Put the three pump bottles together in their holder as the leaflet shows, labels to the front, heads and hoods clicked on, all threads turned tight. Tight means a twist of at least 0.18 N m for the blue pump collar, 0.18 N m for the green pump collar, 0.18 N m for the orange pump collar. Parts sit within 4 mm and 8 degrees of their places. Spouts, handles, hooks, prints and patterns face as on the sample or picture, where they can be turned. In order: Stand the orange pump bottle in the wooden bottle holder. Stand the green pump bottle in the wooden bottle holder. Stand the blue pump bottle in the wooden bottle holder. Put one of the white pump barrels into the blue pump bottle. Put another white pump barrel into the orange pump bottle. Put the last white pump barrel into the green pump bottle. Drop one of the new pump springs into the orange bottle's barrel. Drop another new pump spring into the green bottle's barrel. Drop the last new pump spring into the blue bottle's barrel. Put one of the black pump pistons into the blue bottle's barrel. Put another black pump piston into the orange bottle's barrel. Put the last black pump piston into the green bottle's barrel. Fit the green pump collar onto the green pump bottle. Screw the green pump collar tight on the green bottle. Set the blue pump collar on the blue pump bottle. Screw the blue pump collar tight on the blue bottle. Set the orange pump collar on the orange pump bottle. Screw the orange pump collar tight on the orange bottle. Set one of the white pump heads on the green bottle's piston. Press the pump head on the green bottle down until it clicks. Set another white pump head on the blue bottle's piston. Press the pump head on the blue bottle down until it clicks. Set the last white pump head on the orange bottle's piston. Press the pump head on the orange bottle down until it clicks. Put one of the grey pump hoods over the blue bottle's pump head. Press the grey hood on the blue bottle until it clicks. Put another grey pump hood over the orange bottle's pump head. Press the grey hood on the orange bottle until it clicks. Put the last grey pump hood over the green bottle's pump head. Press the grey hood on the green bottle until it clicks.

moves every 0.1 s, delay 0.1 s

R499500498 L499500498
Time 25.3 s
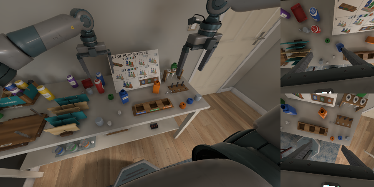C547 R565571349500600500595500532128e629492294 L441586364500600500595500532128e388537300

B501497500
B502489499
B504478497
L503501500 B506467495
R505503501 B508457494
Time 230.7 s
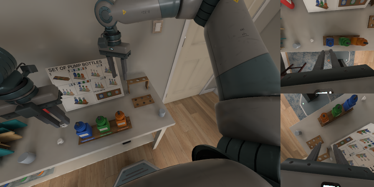C548 R474581349500600499405500530053e560504337 L425590287499600501591500542022e349527244

R503516574501498500500 L564483523500507499500e546484564
R502518574501498500500 L557499525500507499500e543497559
R500519573501498500500 L543515524500506499500
R499521572501498500500 L528528520
R498524570502498500500 L514534515
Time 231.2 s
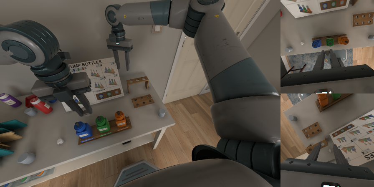C548 R474586378500600498404501528053e555513341 L446587296500600500594500534022e365517267

R497526568502497500500 L505533511501501500500
R498528561 L502526507501501500500
R498530547501496500500 L501517504
R496532534501495499500
R495536522501495499500 L502503499
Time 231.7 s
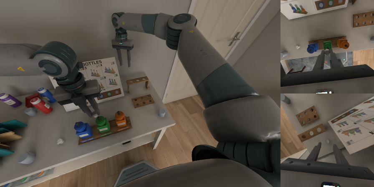C548 R473598404500600498403501523053e539528344 L448598300500600500595500532022e369525274

R495545513501496499500
R496556504
R496567495
R496571488
R496567483500496500500
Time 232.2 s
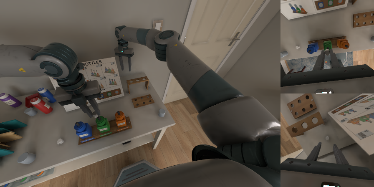C548 R472615411501600498403501523053e531538344 L448598300500600500595500532022e368525274

R496558480
R496546478500496500500
R495535476
R495523478
hold
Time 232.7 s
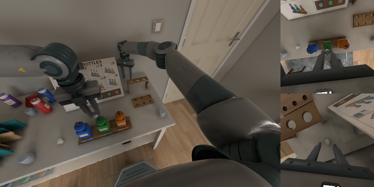C548 R473634410500600499403501524053e533550346 L448598300500600500595500532022e368525274

R495507482
hold
hold
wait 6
L503505500
R495503483 L504510501500501500500
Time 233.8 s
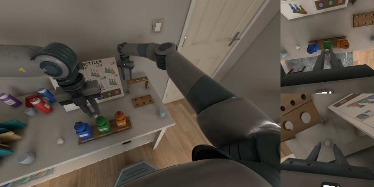C548 R473635410500600499403500524053e534550346 L448598300500600500595500532022e368525274

L504513501
L504513501
L503512500
L502511499
L502510498
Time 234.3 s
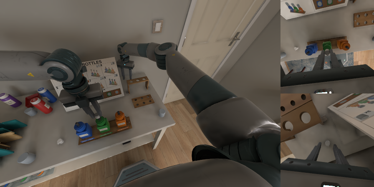C548 R473635409500600499403501524053e534550346 L449602301500600500595500532022e369528275

L502509498e498513502
L502508498e499511502
Le498509501
hold
hold
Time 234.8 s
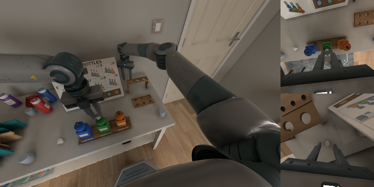C548 R472635409500600499403500523053e533550346 L449604301500600501595500532022e369529276

hold
hold
L501505499499500500510
L501505499500500500508
hold
hold
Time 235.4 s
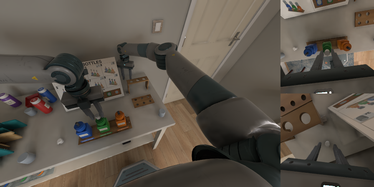C548 R472635409500600499403501523053e534550346 L449605301500600500595500532032e369530276

L502496498500500500500
L502492498
L502488499
L502487499
R495503483 L503489499
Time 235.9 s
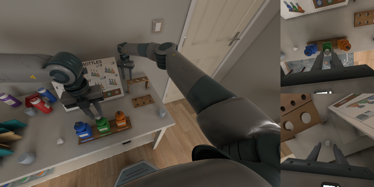C548 R473635409500600499403500524053e534550346 L449604301500600500595500532030e369529275

R495503483
L502497499
hold
hold
L502500499500500500469
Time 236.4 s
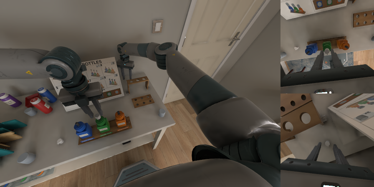C548 R473635409500600499403501523053e534550346 L449601301500600500595500532030e369527275

hold
hold
hold
hold
L501503498
L501507498
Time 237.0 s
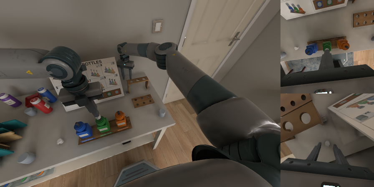C548 R473635409500600499403501523053e534550346 L449601301500600500595500532000e369527275

L501510498
R495503484 L502511499
L502513499
L502517499
L501519499
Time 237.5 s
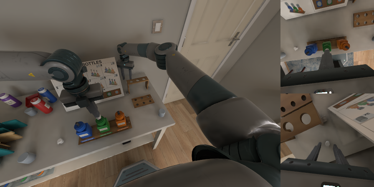C548 R472635409500600499403500523053e533550346 L449603301500600500595500532000e369529276

L501519499
L501517498
hold
hold
hold
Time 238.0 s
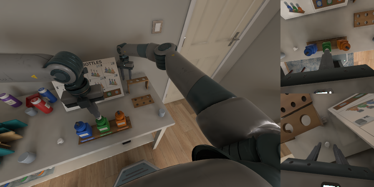C548 R471635409500600499402501522053e533551347 L449604302500600501595500532000e369530277

L501511499
L501506498
L501501498
L501498498
L501497498
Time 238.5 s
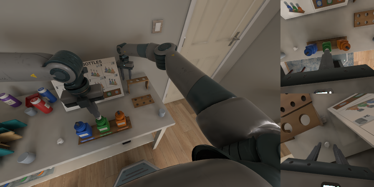C548 R472635408500600499403501522053e533550346 L449603301500600500595500532000e369529276

hold
hold
hold
hold
hold
L499491498500501500540e497500497
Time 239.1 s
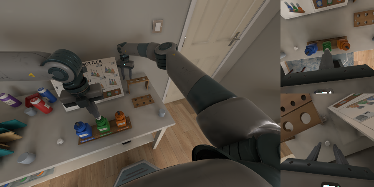C548 R472635409500600499403500523053e534550346 L449602301500600500595500532000e369529276

L495481497500502500540e494495492
L482473493499505500540e485493481
L468472489498507500513e475498470
L452480485497509500500e465507459
L442490482497511500500e460516452
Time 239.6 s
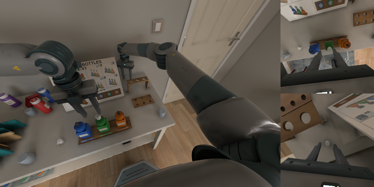C548 R472635409500600499403500524053e534550346 L442595299500600499596500527049e362525266

L436501480497511500500e459525448
L435509479496512500500e462529448
L436517479496512501500e467533451
L438524479496512501500e471533452
L441531478496512501500e476533455
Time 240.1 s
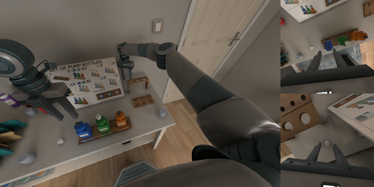C548 R472635409500600499403501523053e534550346 L420595293500600495599501513049e350531248

L443536478497512501500e479533455
L447542479497512500500e485533462
L452547480496512500500e488532468
L459552483496512500500e492529477
L468556486496512500500
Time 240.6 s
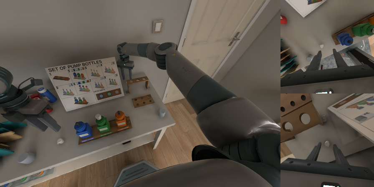C548 R472635409500600499403501523053e534550346 L398610285499599490600500497049e340543227

L480554492498510500500
L490549498499507500500
L498541502
R497503485 L502532503
L502521502
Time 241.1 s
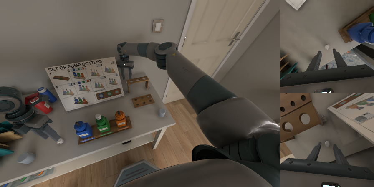C548 R472634409500600499403501523053e534550346 L389629282499599486599499485049e339551222

L502511501500500501500
hold
hold
hold
L502507499
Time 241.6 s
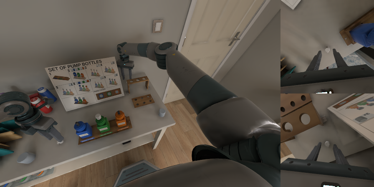C548 R472635409500600499403501523053e534550346 L390634283498599486599500484049e339554223

L502513499500501500500
L502518499
L501519498
L501518497
L501516497
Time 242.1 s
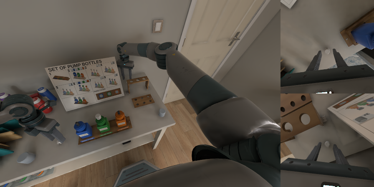C548 R472635409500600499403501523053e534550346 L390638283498599486599500483049e339555224

L501511498
hold
hold
hold
hold
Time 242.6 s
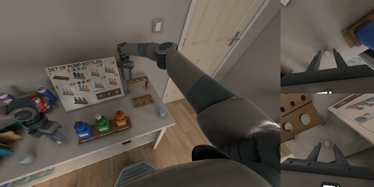C548 R472635409500600499403501523053e534550346 L390643283498599486599500483049e339557224

L502501499500500500468
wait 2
L501500499
L501499499
L502491499500499500500
L503480499500498500500
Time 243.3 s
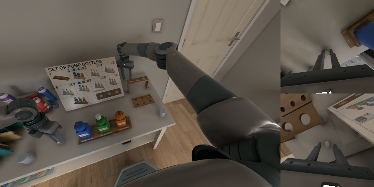C548 R472635409500600499403501523053e534550346 L390643283498599486599500483023e339557224

L509464501501494501500e502485514
L515450502500491501500e503480519
Re469517492 L523439505500488500500e506475525
L528434506500486500500e507473529
L533432507500485500500e510472535
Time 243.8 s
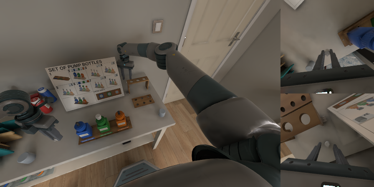C548 R472635409500600499403501523053e534550346 L393630284499599487600500492023e340552225

L536431507499485500500e511469537
L540432507499485500500e515467542
L542435507499485499500e518465542
L546438509499485499500
L547444510499485499500
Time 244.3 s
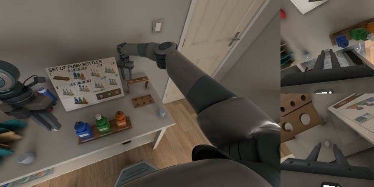C548 R472635409500600499403501523053e534549346 L406603287501599487599500512023e343538235

L546459511499487500500
L541477511500489500500
L530501510500492500500
L519520509500494499500
L510530507500496499500e505520519
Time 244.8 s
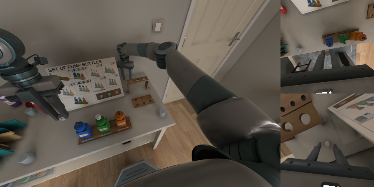C548 R472635409500600499403501523053e533549346 L422589291503599487596501528023e351528249

L505531505
L503522502
L503513501
hold
hold
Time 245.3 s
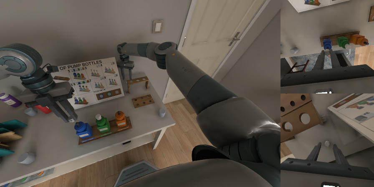C548 R472635409500600499403501523053e534549346 L424598293505599487595500532023e351532252

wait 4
R496503484
hold
hold
R496509485499496500497 L504502497
R496516485 L507505495
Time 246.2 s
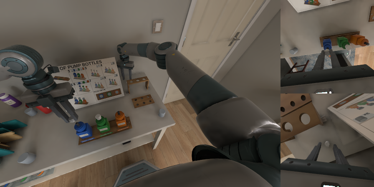C548 R472635409500600499403501523053e534549346 L424599294505599487595500532023e351533252

R496521485500496500500 L507509495500501500500
R496523484 L505511496
R496521484 L503513498
R496519484499496500500 L502513498
R496513485 L502513498
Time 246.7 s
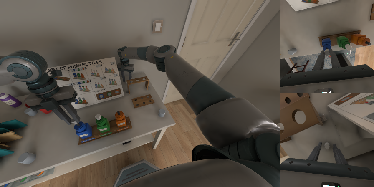C548 R472642409500600500403500523050e533554346 L425603293505599487595500531023e351535253

L502511499
L501508499
hold
hold
hold
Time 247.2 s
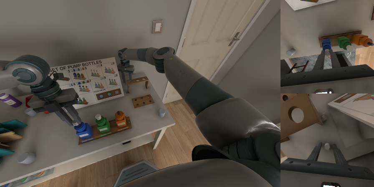C548 R472644409500600500403500523050e533555346 L425605293505599487595500531023e351537254

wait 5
R496502485
hold
hold
L501503499500500500510
L501503499500500500508
L502502499
hold
